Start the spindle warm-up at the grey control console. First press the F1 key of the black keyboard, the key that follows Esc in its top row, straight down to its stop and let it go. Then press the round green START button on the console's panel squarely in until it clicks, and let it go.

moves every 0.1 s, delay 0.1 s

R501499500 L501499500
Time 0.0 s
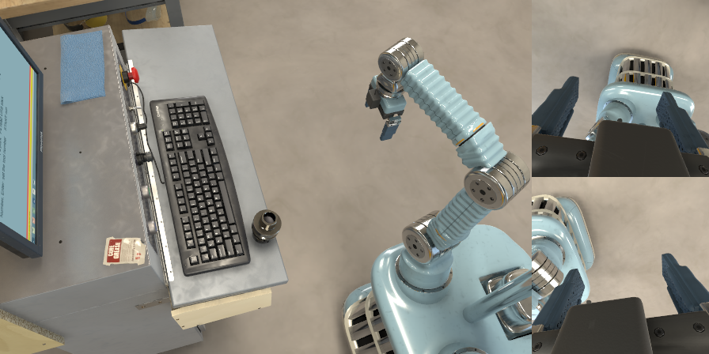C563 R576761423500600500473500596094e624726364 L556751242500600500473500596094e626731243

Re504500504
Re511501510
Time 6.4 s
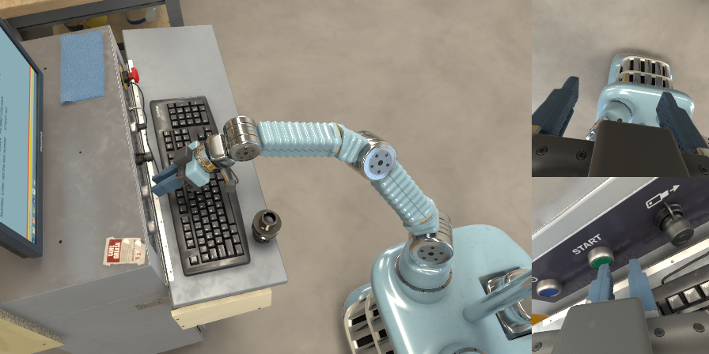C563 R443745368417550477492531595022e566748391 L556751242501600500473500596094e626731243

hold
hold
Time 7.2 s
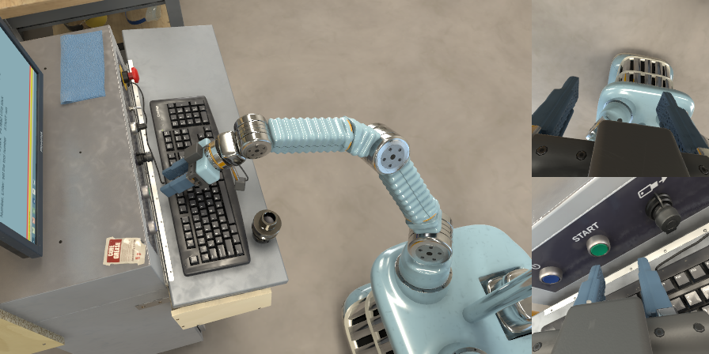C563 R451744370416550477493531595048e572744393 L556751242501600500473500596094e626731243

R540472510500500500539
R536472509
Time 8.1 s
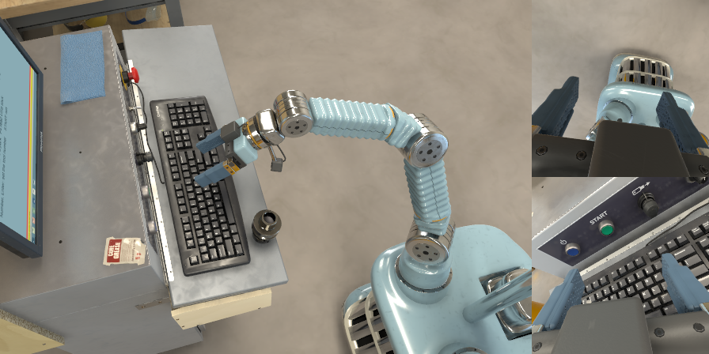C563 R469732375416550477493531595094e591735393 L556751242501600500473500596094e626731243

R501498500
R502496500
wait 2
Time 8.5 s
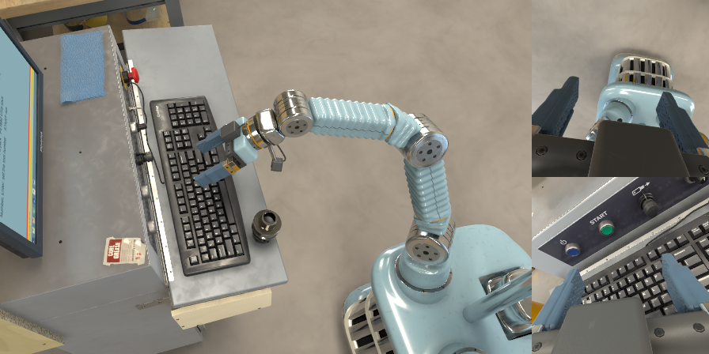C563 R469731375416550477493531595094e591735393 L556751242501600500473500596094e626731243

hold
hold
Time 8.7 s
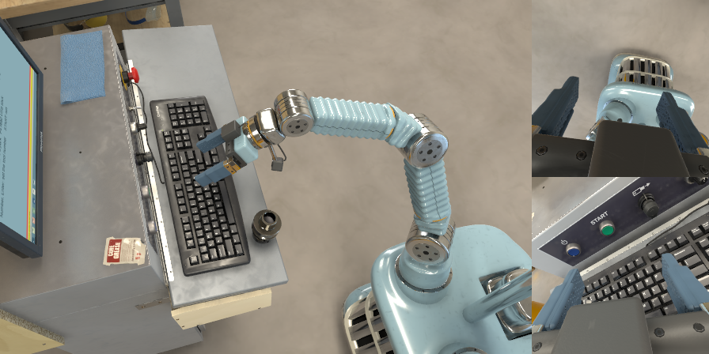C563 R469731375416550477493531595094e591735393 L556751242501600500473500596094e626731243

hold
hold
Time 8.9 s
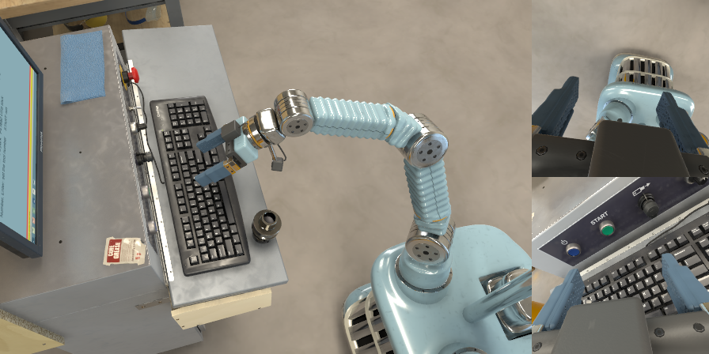C563 R469731375416550477493531595094e591735393 L556751242501600500473500596094e626731243

hold
hold
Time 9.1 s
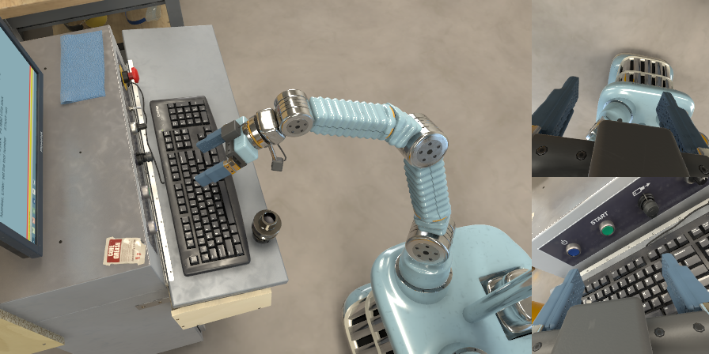C563 R469731375416550477493531595094e591735393 L556751242501600500473500596094e626731243

hold
hold
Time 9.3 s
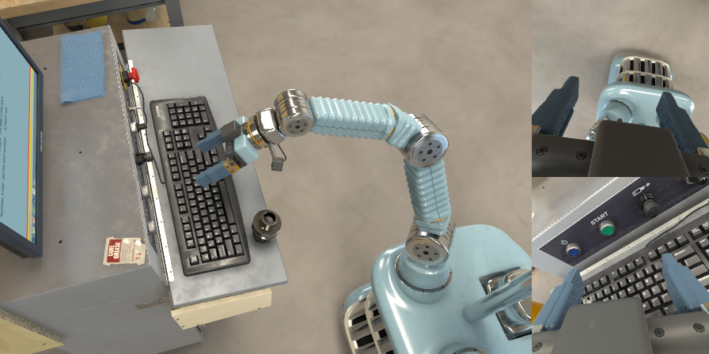C563 R469731375416550477493531595094e591735393 L556751242501600500473500596094e626731243

done
